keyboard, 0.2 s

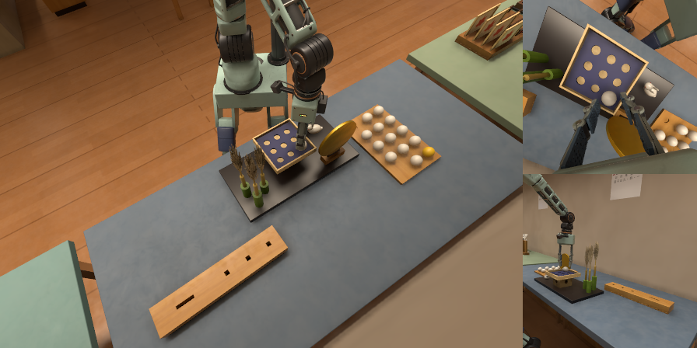R 75 630 460, 0 100 1, 23 -1 97, 47. Base. Camera 772, -7 88 47, 100 8 0

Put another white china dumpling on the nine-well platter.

> d22 r17 w17 z5
